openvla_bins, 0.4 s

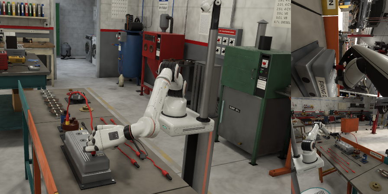R -245 242 1378, -63 37 68, -75 -4 -66, 4, tips 20 48 153, 25 83 156, 10 64 89, -14 61 80, -31 59 72. Base. Camera 1622, 6 -96 -26

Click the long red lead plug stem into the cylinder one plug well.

127 137 130 128 128 128 0 128 128 128 128 128 128 128 128 128 128 128 128 128 128 128 128 128 128
